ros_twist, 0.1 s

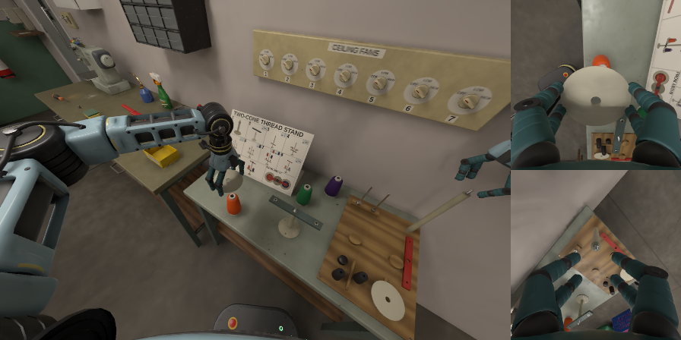R 465 -571 312, 0 0 -100, -97 -25 0, 42, tips 19 -29 131, 19 29 131, -19 29 131, -19 -29 131. L 487 127 237, 0 0 -100, 86 -50 0, 85, tips 19 51 132, 19 -51 132, -19 -52 132, -19 52 132. Base. Camera 133 5 676, 68 6 -73, 8 -100 0

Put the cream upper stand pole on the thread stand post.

right_twist: {linear: {x: 0.000, y: 0.000, z: -0.060}, angular: {x: 0.00, y: 0.00, z: 0.00}}
right_gripper: {position: 0.033}
right_thumb: {thumb_x: 0.000, thumb_y: 0.000, thumb_z: 0.000}
right_index: {index_x: 0.000, index_y: 0.000, index_z: 0.000}
right_middle: {middle_x: 0.000, middle_y: 0.000, middle_z: 0.000}
right_ring: {ring_x: 0.000, ring_y: 0.000, ring_z: 0.000}
left_twist: {linear: {x: 0.000, y: 0.000, z: 0.000}, angular: {x: 0.00, y: 0.00, z: 0.00}}
left_gripper: {position: 0.071}
left_thumb: {thumb_x: 0.000, thumb_y: 0.000, thumb_z: 0.000}
left_index: {index_x: 0.000, index_y: 0.000, index_z: 0.000}
left_middle: {middle_x: 0.000, middle_y: 0.000, middle_z: 0.000}
left_ring: {ring_x: 0.000, ring_y: 0.000, ring_z: 0.000}
cmd_vel: {linear: {x: 0.000, y: 0.000}, angular: {z: 0.00}}
